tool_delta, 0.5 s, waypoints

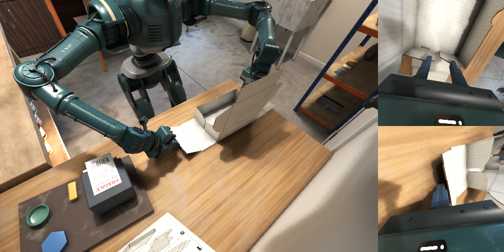R -17 594 383, 57 71 41, 58 -71 40, 0. L 282 532 599, -4 100 4, -62 -6 78, 45. Base. Camera 610, 4 78 62, 100 -5 0

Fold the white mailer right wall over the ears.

R498552526505500500531 L497498514499500500502 B500500500
